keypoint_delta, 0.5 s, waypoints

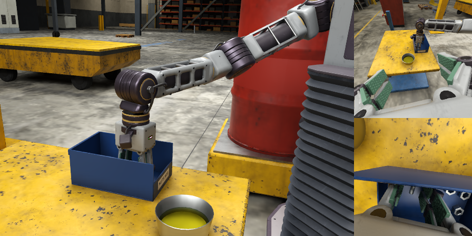R -90 373 667, -1 100 -2, -89 0 45, 42. L 301 74 440, -76 56 33, 23 -25 94, 112. Camera 398, 1 30 95, 100 -4 0

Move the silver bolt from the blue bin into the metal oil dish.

R500500500462500519538500481 L500500500500500500500500500
